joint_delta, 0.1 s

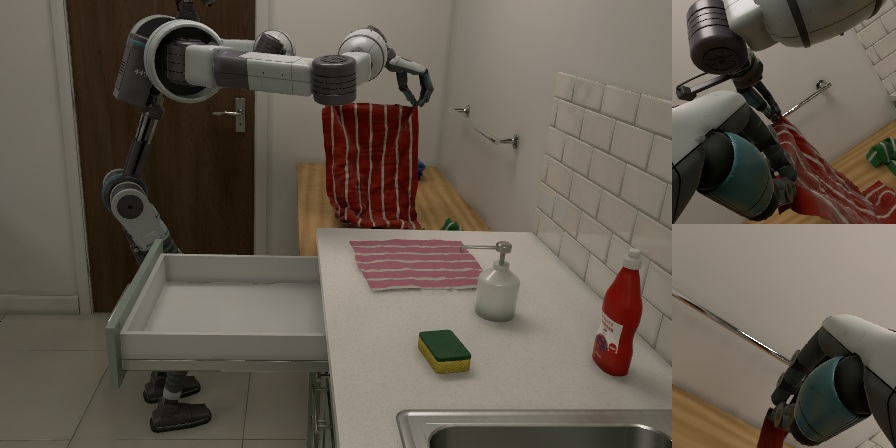R joints 107 56 -78 111 41 -87 75, 785 -300 1203, 24 -11 -96, 89 -38 27, 0, tips 22 52 152, 30 69 154, 6 69 153. L joints 107 20 -84 137 29 -92 85, 508 -183 1200, 39 -21 -89, -79 42 -45, 0, tips 22 -53 151, 30 -67 153, 6 -67 154. Torso joints 508. Base. Camera -367 -2105 1503, 41 85 -33, 91 -42 5

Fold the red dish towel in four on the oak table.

R489478495488496498517500t501506498i500495498m500499500 L483532492508490522490500t501495498i500504499m500502499 B500500500
